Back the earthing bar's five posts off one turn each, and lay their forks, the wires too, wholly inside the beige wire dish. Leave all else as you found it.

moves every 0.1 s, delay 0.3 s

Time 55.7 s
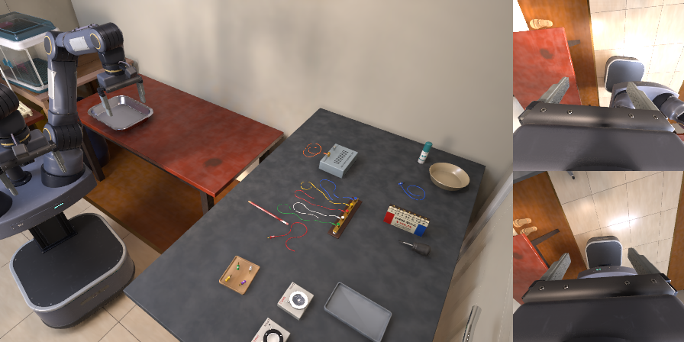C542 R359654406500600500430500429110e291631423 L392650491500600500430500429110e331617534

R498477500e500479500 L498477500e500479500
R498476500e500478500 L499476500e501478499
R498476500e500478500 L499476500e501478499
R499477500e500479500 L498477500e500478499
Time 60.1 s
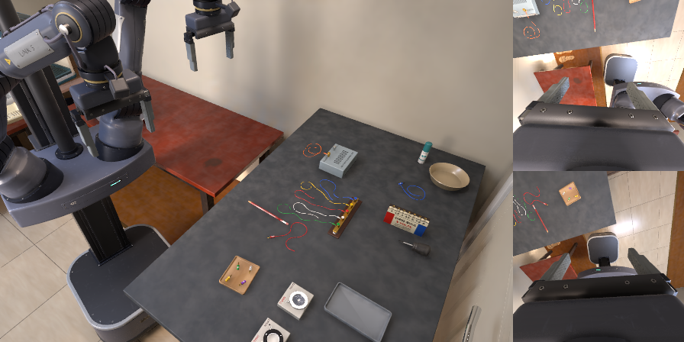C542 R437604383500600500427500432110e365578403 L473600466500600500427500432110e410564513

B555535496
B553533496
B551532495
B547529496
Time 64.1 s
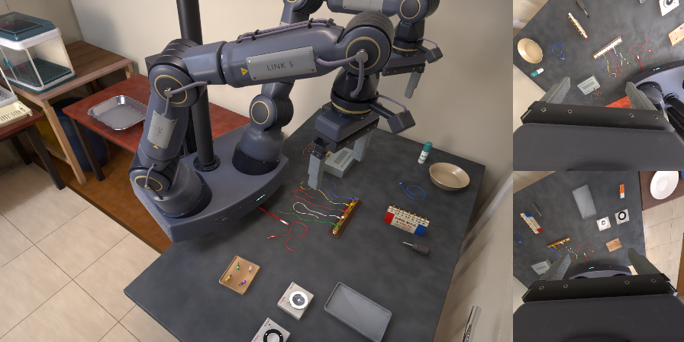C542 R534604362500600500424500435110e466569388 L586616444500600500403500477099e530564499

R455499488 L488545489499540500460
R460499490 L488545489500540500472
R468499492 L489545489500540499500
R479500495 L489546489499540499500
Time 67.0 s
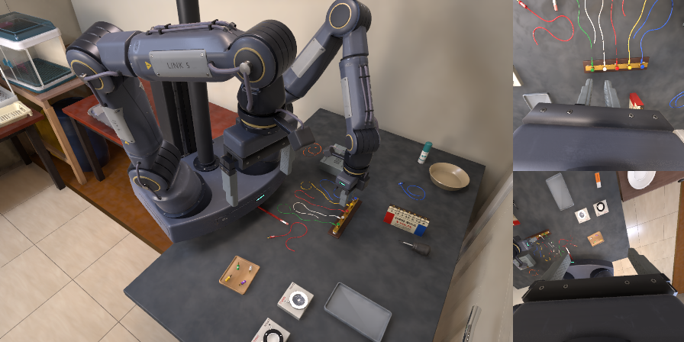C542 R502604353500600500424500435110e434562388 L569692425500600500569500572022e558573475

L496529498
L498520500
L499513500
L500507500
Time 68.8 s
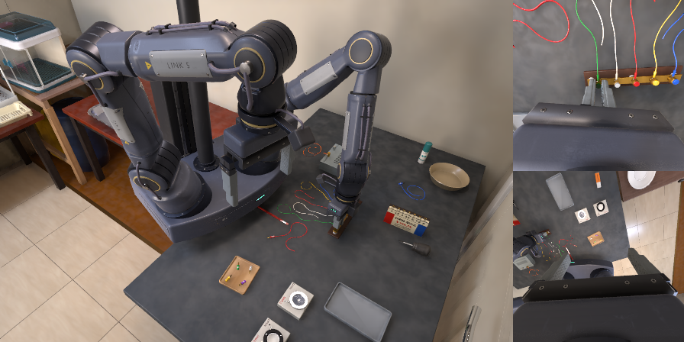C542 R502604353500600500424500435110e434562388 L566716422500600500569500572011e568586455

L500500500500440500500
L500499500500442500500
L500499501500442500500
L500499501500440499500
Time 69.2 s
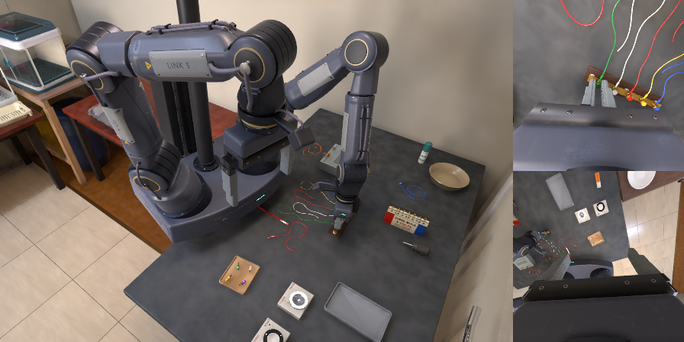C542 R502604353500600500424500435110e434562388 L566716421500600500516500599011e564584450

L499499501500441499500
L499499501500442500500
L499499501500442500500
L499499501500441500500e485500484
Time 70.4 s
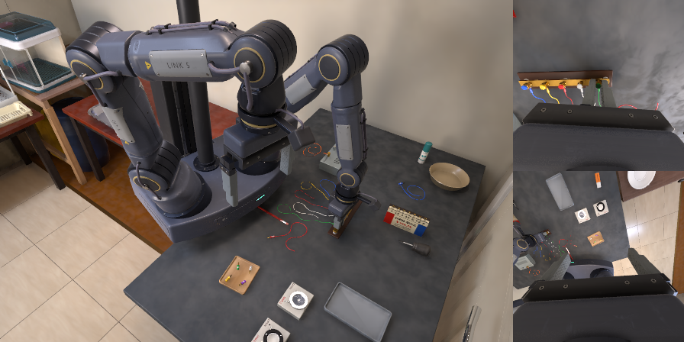C542 R502604353500600500424500435110e434562388 L567715421501600500442501418011e547582432

L498500500499441500500
L498500500500442500500e478509481
L498500500500442500500
L498500500499440500500
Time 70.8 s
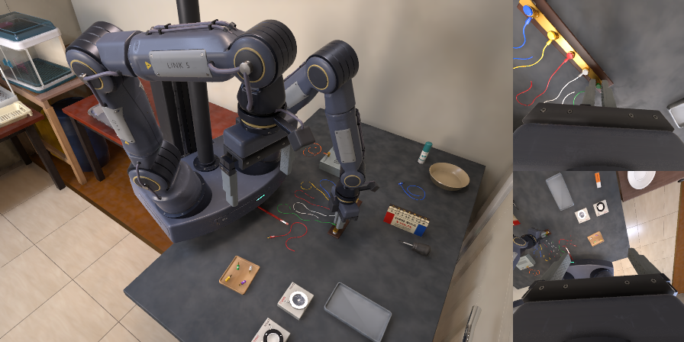C542 R502604353500600500424500435110e434562388 L567715422501600500529500404011e540583426

R499499501 L498500500499441500500
L498500500500441500500e477514480
L498500500500440500500
L499500500500441500500
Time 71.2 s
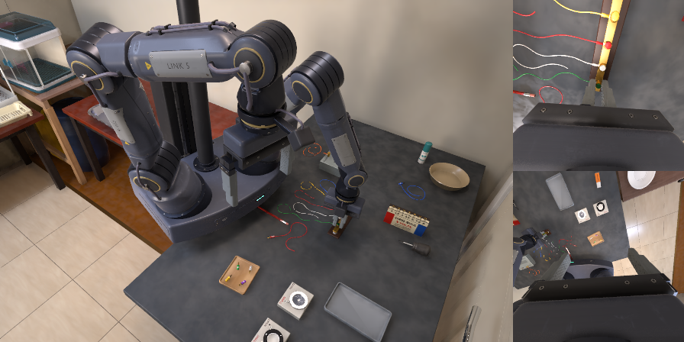C542 R502604353500600500424500435110e434563388 L567715422500600500593500463011e531587418

L499500500500445500511
L499500500500466499500
L499500500500488499500
hold
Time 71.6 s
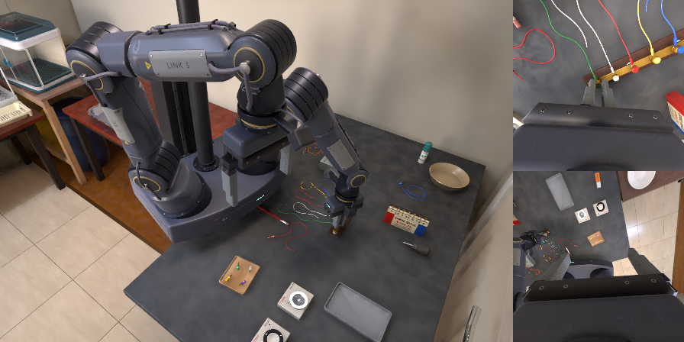C542 R502604353500600500424500435110e434562388 L567715422500600500587500550011e523593411

L500499501500505500500e499501499
L500494501500525501500e502494505
L499491501500546501500e507485512
L499492501500556500500
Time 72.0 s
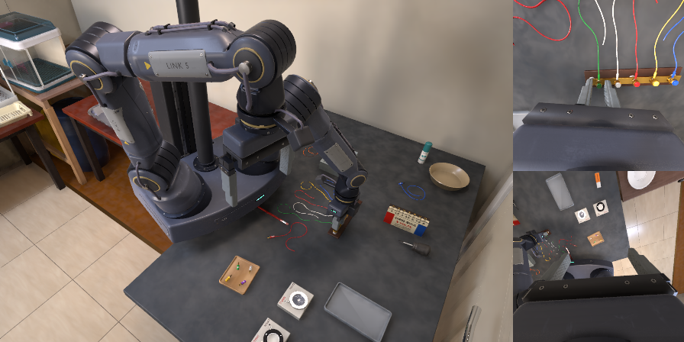C542 R502604353500600500424500435110e434562388 L566715421501600500567499574022e520595409

L500495502500559500500
L501497503500559500500
L502499503500558500500
L502499503500559500500
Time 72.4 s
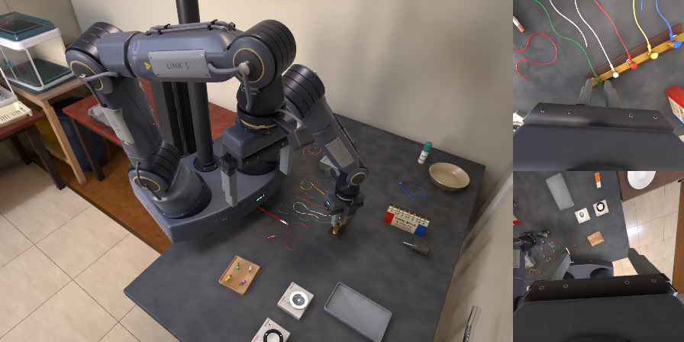C542 R502604353500600500424500435110e434563388 L566713421500600500597500525022e522590413

L502499504500558500500
L501499504500558500500
L502500504501558500500
L502499505501559500500
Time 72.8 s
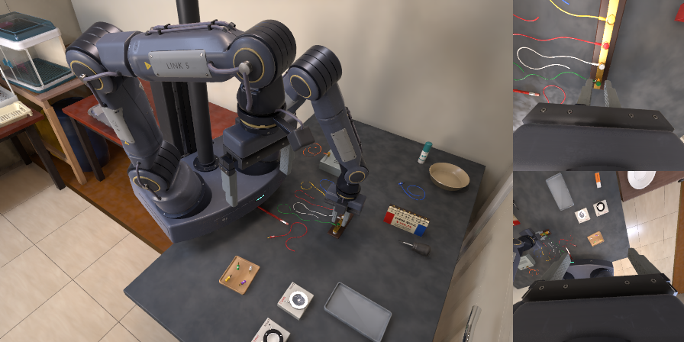C542 R502604353500600500424500435110e434563388 L567712422500600500581500441022e532583422

L502499505500558501500
L503499505500557501500
L503500505500558500500
L502500505500557500500
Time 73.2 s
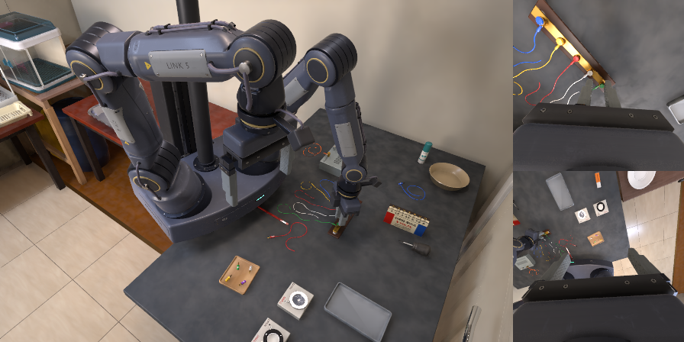C542 R502604353500600500424500435110e434563388 L568712424501600501505501400022e541580431

L502499505500557500500
L502499505500558500500e512500514
L502499505500558500500
L502500505501558500500
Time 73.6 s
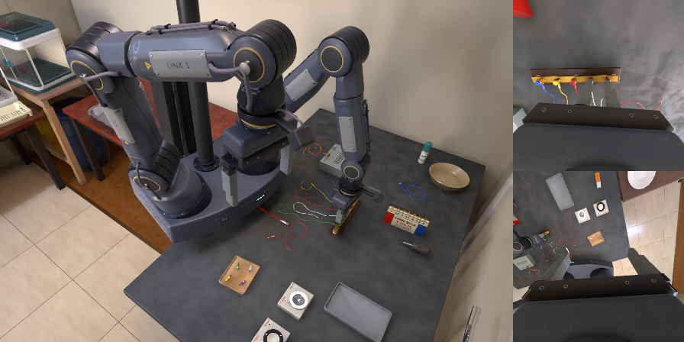C542 R502604353500600500424500435110e434563388 L569712426500600500427500432022e549579439

L502500504500557500500
L501499503500557500500
L501499503500558500500
L501501502500557500500
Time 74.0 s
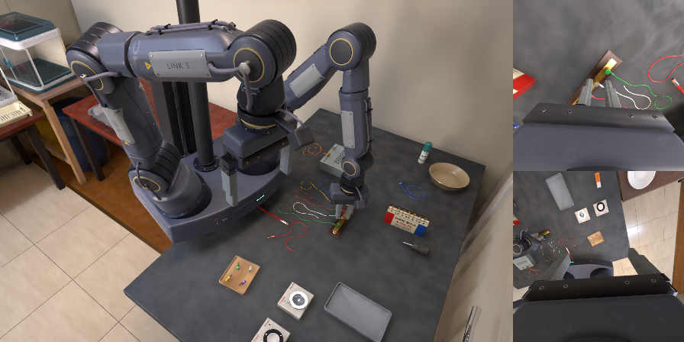C542 R502604353500600500424500435110e434563388 L571712428500600500401500514022e555579446

L500503502500557500500
L499504501500557500500
L499506501500557500500e513508507
L499506501500558500500
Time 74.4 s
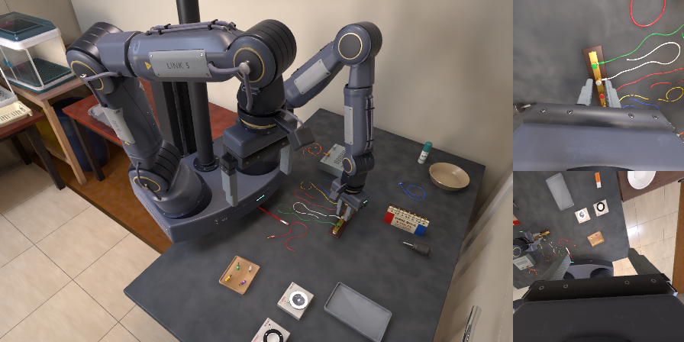C542 R502604353500600500424500435110e434563388 L572713429500600500457500590022e563581455

L499504500500554500500
L500502500500533500500
L500500500500510500500
hold
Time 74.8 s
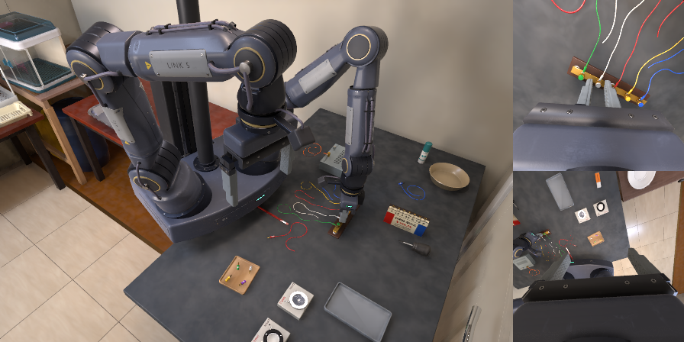C542 R502604353500600500424500435110e434563388 L571715429500600501532499595022e567584458

L499499501
L499499501500500500478
hold
hold
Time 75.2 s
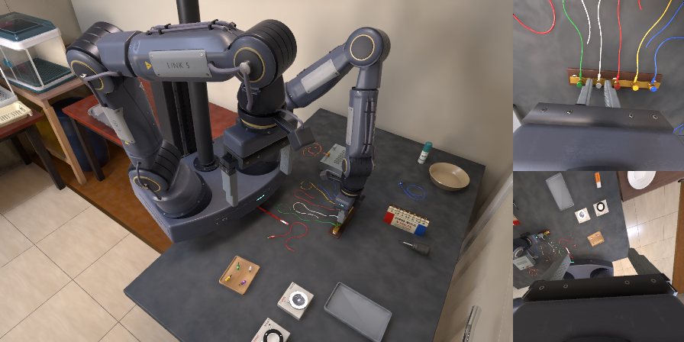C542 R502604353500600500424500435110e434563388 L572716429500600501558499581022e569585460

hold
hold
hold
L499500500499496500500
L499500500499475500500
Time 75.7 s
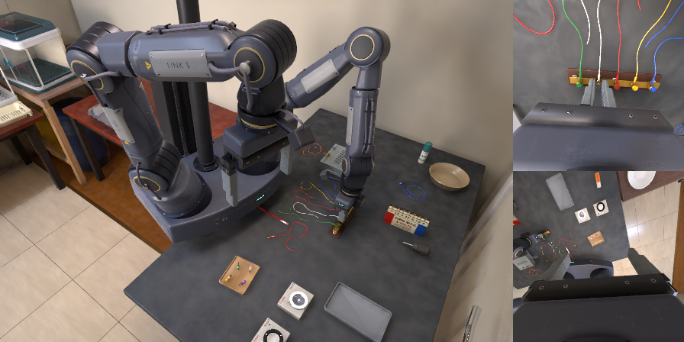C542 R502604353500600500424500435110e434563388 L572715429500600501558499581011e569585460

L499500500500453500500
L499500500500442500500
L499500500500441500500
L499500501500440500500
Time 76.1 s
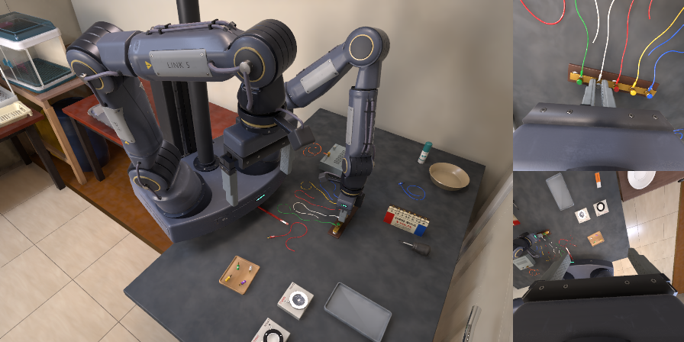C542 R502604353500600500424500435110e434563388 L572715429500600500535500594011e568585459

L499500501500441500500
L499500501500441500500
L499500501500441500500e486498480
L499500501500441500500
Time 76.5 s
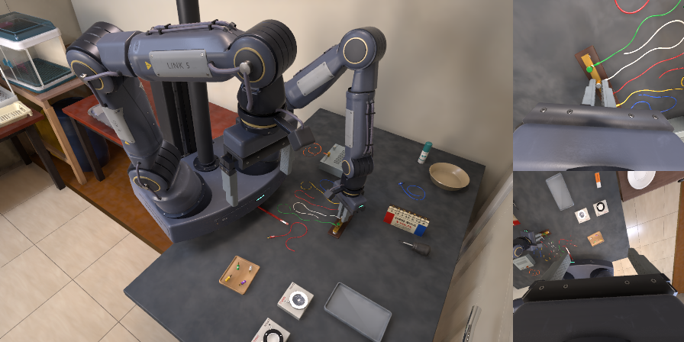C542 R502604353500600500424500435110e434563388 L572715429500600500440500580011e562582451

L499500501501440500500
L499500501501440500500
L499500501500441500500
L499500501500441500500
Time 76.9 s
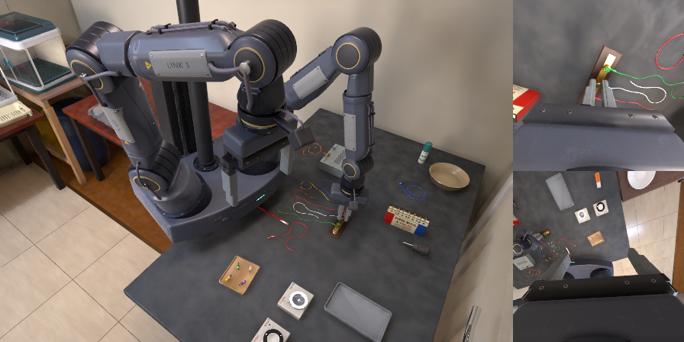C542 R502604353500600500424500435110e434562388 L572715428500600500401500514011e558581445

L499500501500441500500
L498500501500441500500
L498500501500441500500
L498500501500441500500
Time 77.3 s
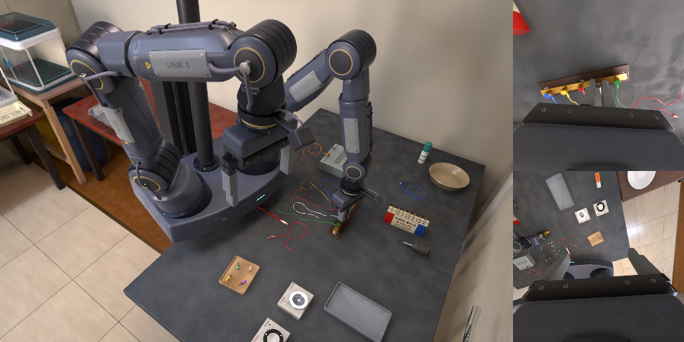C542 R502604353500600500424500435110e434562388 L572715429500600500428500431011e553581439

L498500501500441500500
L498500501500441500500
L498500501500442500500
L498500500500441500500
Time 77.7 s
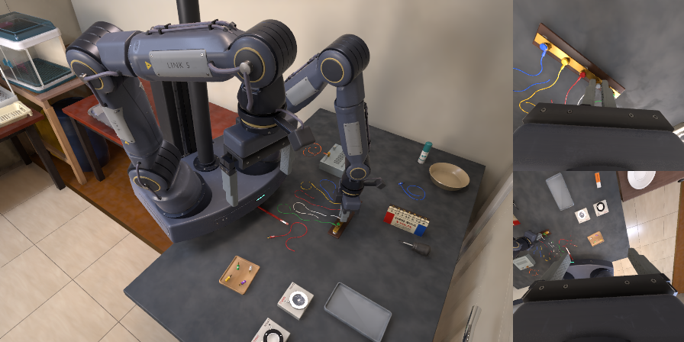C542 R502604353500600500424500435110e434562388 L572715429501600500510500401011e548582433

L498500500500440500500
L498500500499441500500
L498500500499442500500e481513479
L499500500500442500500
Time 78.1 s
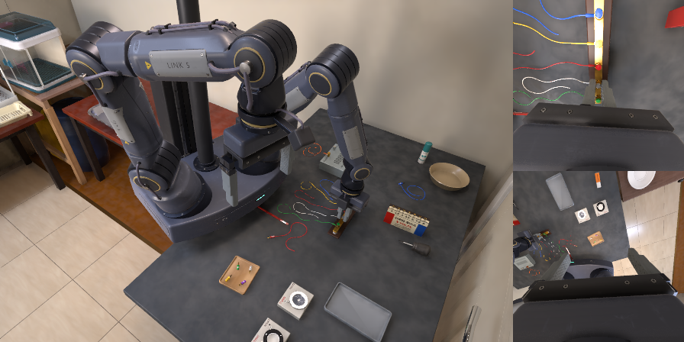C542 R502604353500600500424500435110e434562388 L572715429500600501584500446011e541585425

L499500500500442500500
L499500500500442500500
L499500500500445500511
L499500500500466500500
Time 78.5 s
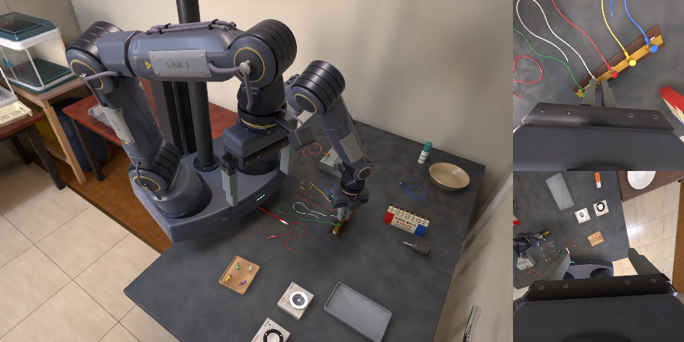C542 R502604353500600500424500435110e434562388 L572715429500600500595500532011e533590416

L499500500500488500500
hold
hold
hold
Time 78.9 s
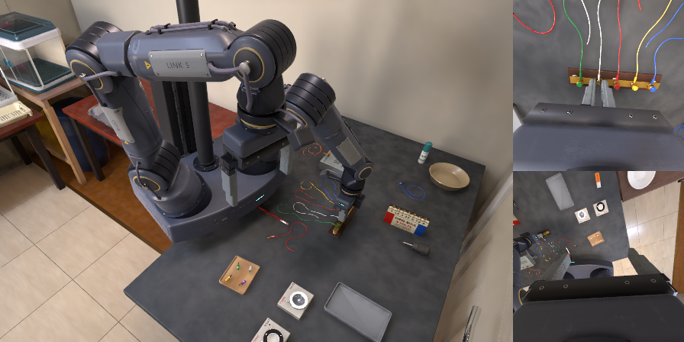C542 R502604353500600500424500435110e434562388 L572715429500600500557500582011e528594411

L500499501500504500500
L500494501500524500500e500494505
L500491501500546500500e503486512
L499492502500556500500e509483517
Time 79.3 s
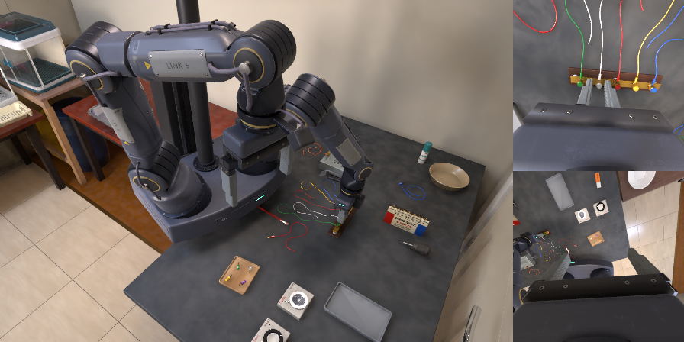C542 R502604353500600500424500435110e434562388 L571715428500600500557500582022e527595410

L500495502500558500500e514483518
L501497503500559500500e517485519
L501499503500559500500
L501500503500558500500
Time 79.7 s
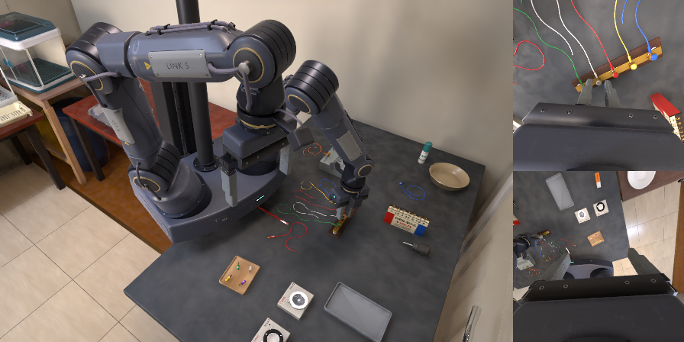C542 R502604353500600500424500435110e434563388 L571713429500600500596500528022e529590415

L501499504500559500500
L502499504500558500500
L502499504500558500500
L502499505500558500500
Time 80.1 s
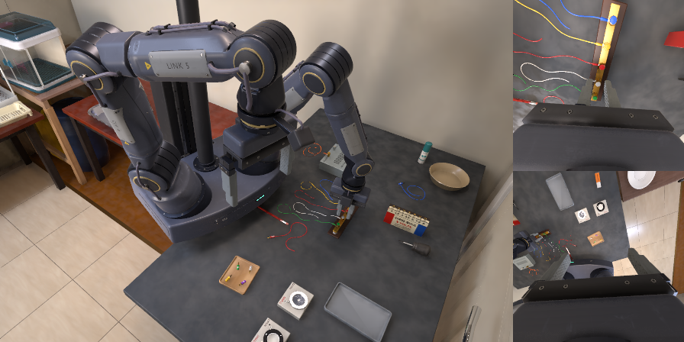C542 R502604353500600500424500435110e434563388 L572712430500600500583500444022e537584424

L502500505500557500500
L503500505501557500500
L503499505501558500500
L502499505500557500500
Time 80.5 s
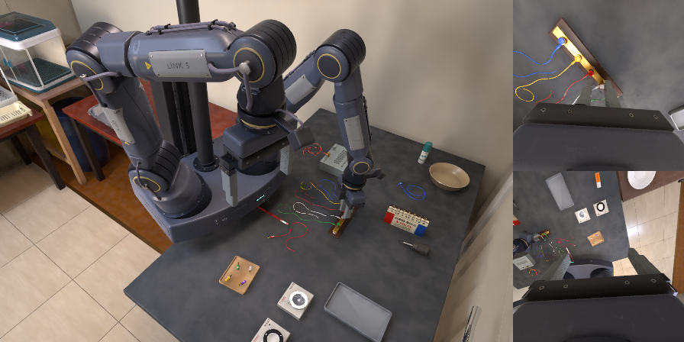C542 R502604353500600500424500435110e434563388 L573712431500600500509500400022e546580434

L502500505500558500500
L502500505500558500500
L502499504500557500500
L502499504501558500500e510500514
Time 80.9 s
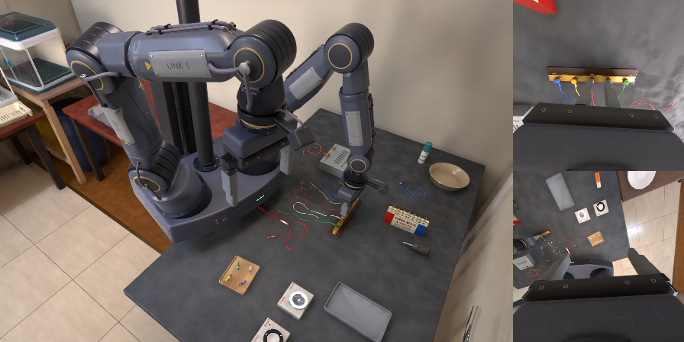C542 R502604353500600500424500435110e434563388 L575712433500600500429500430022e553579443

L502499504501557500500e509501513
L501499504500557500500e511502516
L501500503500558500500e512502517
L500501502500557500500
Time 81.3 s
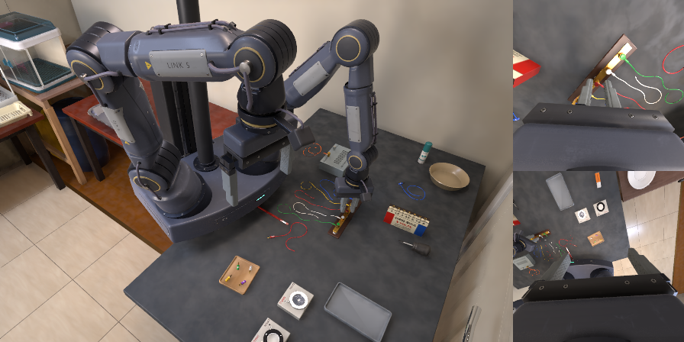C542 R502604353500600500424500435110e434563388 L576712435500600500400500510022e558579451

L500502501500558500500
L500504501500557500500
L499506501500557500500
L499506501500558500500
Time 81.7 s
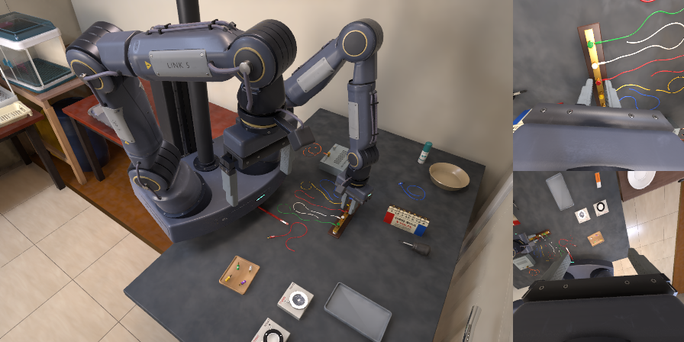C542 R502604353500600500424500435110e434562388 L577713436500600500445500583022e563580458

L499504501500554500500e510508508
L499502500500534500500
L499500500500511500500
hold
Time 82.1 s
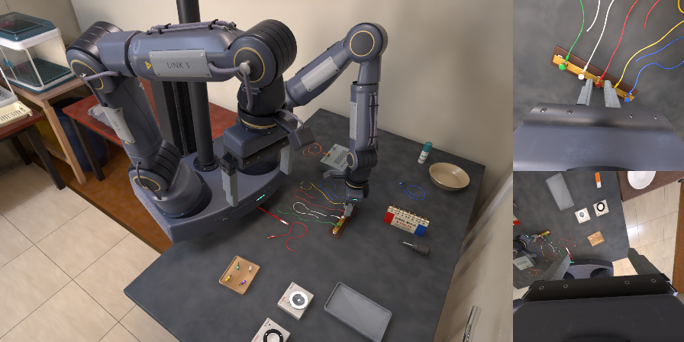C542 R502604353500600500424500435110e434562388 L577715436500600500537500593022e570584464

hold
L499499500500500500478
hold
hold
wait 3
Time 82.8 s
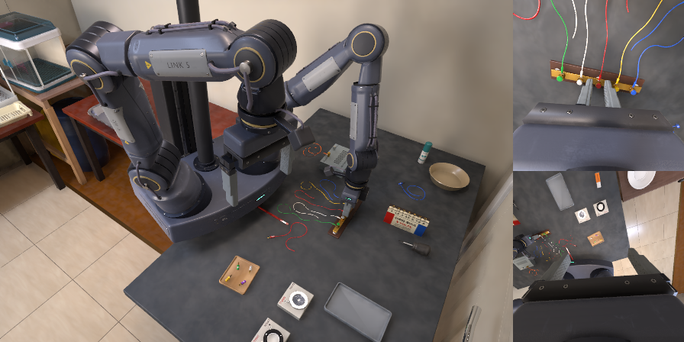C542 R502604353500600500424500435110e434562388 L577715436500600501546499589022e570584465

L499500500499496500500
L499500500499475500500
L499500500500452500500
L499500500500442500500
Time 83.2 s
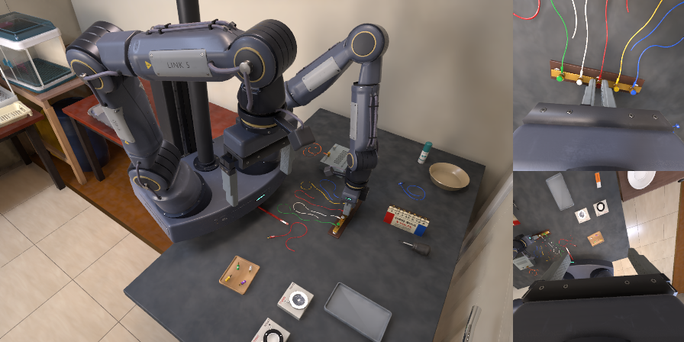C542 R502604353500600500424500435110e434562388 L577715436500600501546499589011e570584465

L499500500500440500500
L499500501500441500500
L499500501500441500500
L499500501500440500500
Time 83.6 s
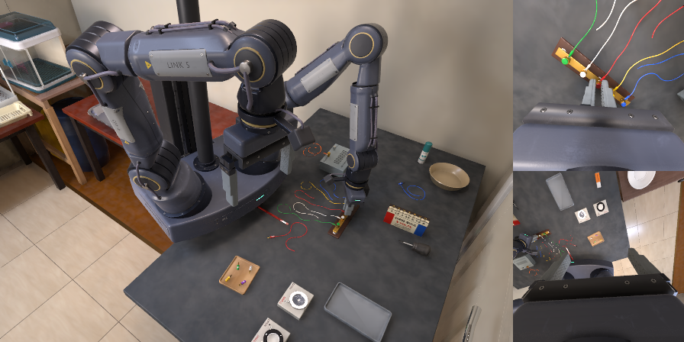C542 R502604353500600500424500435110e434562388 L577715436500600500488500599011e567583460

L499500501500442500500
L499500501500442500500
L499500501500442500500
L499500501500442500500
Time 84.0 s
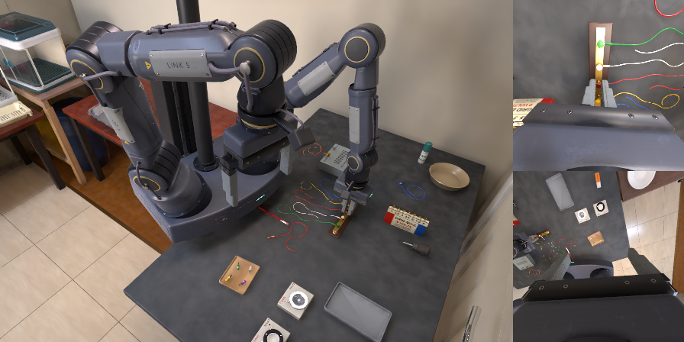C542 R502604353500600500424500435110e434562388 L577715436500600500415500552011e563582454

L499500501500441500500e488501481
L499500501500441500500
L498500501500441501500
L498500501500441501500
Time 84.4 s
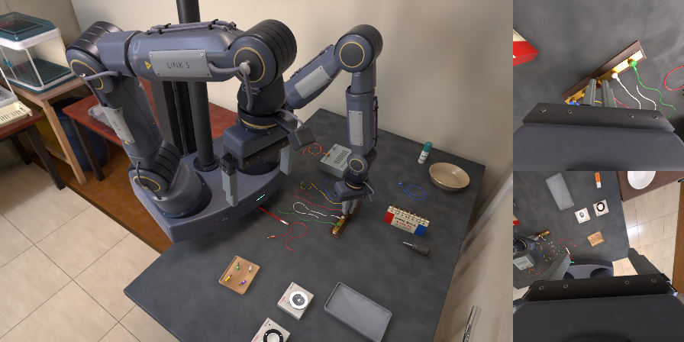C542 R502604353500600500424500435110e434562388 L577715436500600500406500466011e560581448

L498500501500442500500
L498500501500441500500
L498500501500440500500
L498500500500442500500
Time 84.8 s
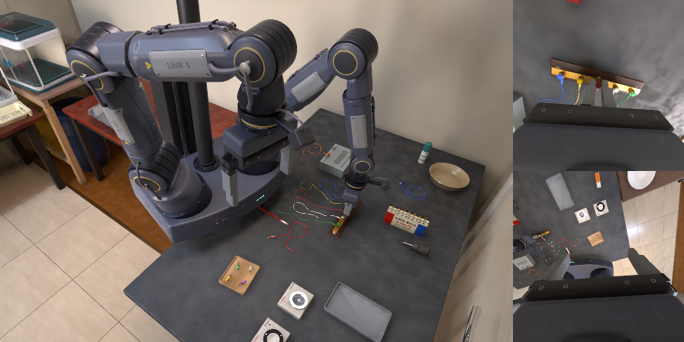C542 R502604353500600500424500435110e434562388 L577715436500600500468500405011e555582440

L498500500500442500500
L498500500500441500500
L498500500499441500500
L498500500499441500500
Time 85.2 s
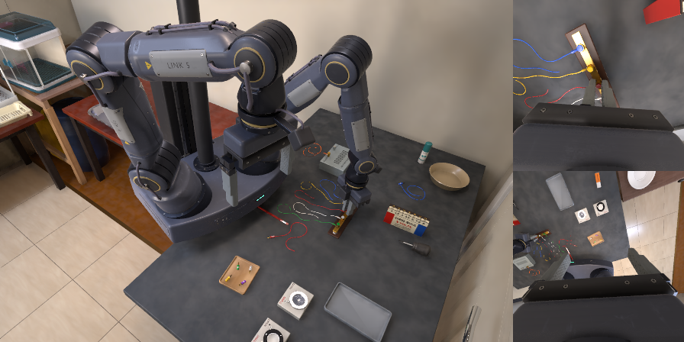C542 R502604353500600500424500435110e434562388 L577715436501600500555500416011e549583432

L499500500500441500500e483514476
L499500500500442500500
L499500500500442500500
L499500500500440500500e484516480
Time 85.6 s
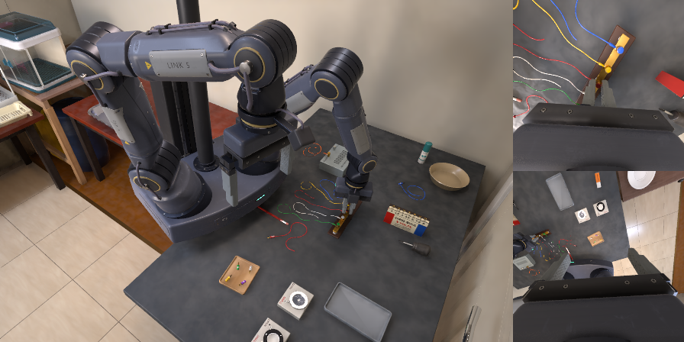C542 R502604353500600500424500435110e434562388 L577715436500600500600500491011e543587423

L499500500500444500511
L499500500500467500500
L499500500500488500500
hold
